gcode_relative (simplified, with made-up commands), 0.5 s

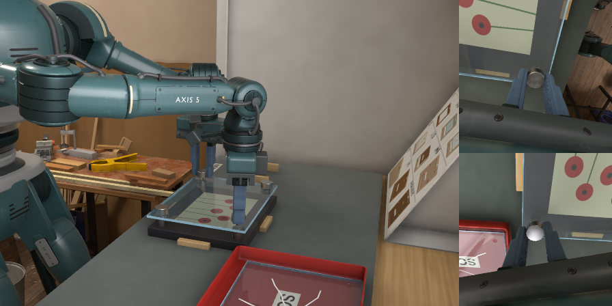R 580 -90 77, -1 0 -100, -29 96 0, 24. L 431 122 74, -1 1 -100, -100 7 1, 24. Base. Camera 810 -882 431, -29 91 -28, 95 31 2

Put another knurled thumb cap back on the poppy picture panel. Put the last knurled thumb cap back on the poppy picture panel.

T1 G91 G1 X0.2 Y0.2 Z-4.5 A0.0 B0.0 C0.0 S0.0
T2 G91 G1 X-0.1 Y0.5 Z-4.2 A0.0 B0.0 C0.0 S0.0
